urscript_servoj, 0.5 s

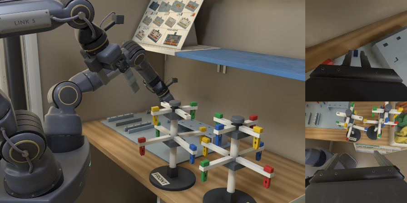R joints -26 -22 2 114 -5 66 -22, 308 -133 405, 38 41 -83, 73 -68 0, 110. L joints 28 54 -51 65 82 51 -95, 531 658 80, 64 7 -77, 11 -99 0, 26. Torso joints 583. Base. Camera 405 -973 597, -1 96 -28, 100 1 2
servoj([-0.4539, -0.3905, 0.0296, 1.9840, -0.0877, 1.1592, -0.3842]) # right
rq_move(0) # right
servoj([0.4913, 0.9466, -0.8824, 1.1292, 1.4367, 0.8849, -1.6520]) # left
rq_move(195) # left
set_torso([0.583])
set_base([0.000, 0.000, 0.0000])

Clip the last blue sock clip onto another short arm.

servoj([0.4980, 0.9536, -0.8771, 1.1249, 1.4390, 0.8830, -1.6582]) # left
rq_move(231) # left
set_base([0.000, 0.000, -0.0002])
